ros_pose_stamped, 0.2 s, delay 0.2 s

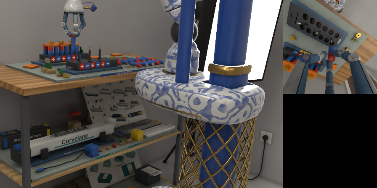R 478 241 1037, 0 -1 -100, 0 100 -1, 19, tips 0 -16 145, 17 8 146, -17 8 146. Base. Camera -840 1216 1186, 66 -71 -24, -73 -69 5
pose: {position: {x: 0.4779, y: 0.2410, z: 1.0374}, orientation: {x: -0.001, y: -1.000, z: 0.003, w: 0.000}}
gripper: {position: 0.0192}
thumb: {thumb_x: 0.0000, thumb_y: -0.0158, thumb_z: 0.1455}
index: {index_x: 0.0167, index_y: 0.0078, index_z: 0.1461}
middle: {middle_x: -0.0167, middle_y: 0.0080, middle_z: 0.1462}
base: {forward: 0.0000, left: 0.0000, turn_left: 0.000}

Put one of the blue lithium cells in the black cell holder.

pose: {position: {x: 0.4741, y: 0.2437, z: 1.0088}, orientation: {x: -0.001, y: -1.000, z: 0.003, w: 0.000}}
gripper: {position: 0.0043}
thumb: {thumb_x: 0.0000, thumb_y: -0.0158, thumb_z: 0.1457}
index: {index_x: 0.0134, index_y: 0.0074, index_z: 0.1449}
middle: {middle_x: -0.0134, middle_y: 0.0073, middle_z: 0.1449}
base: {forward: -0.0001, left: 0.0001, turn_left: 0.000}
